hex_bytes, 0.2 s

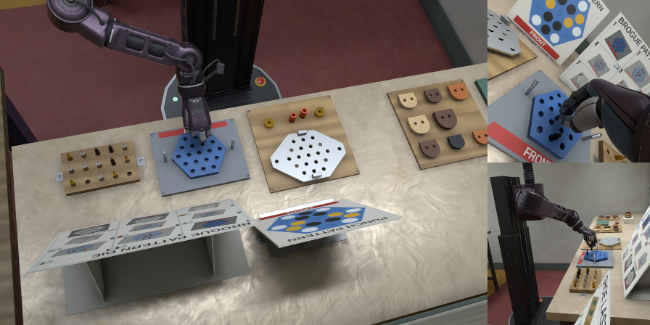R -11 1032 553, 2 100 -9, 26 -9 -96, 1, tips 13 32 104, 20 44 105, 6 47 106, -8 35 47, -18 35 43. Base. Camera 1908, 8 90 42, 100 -9 0

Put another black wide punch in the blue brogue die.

7FD7F4871800800800FFF800800800800800800800800800800800800800800800800800800
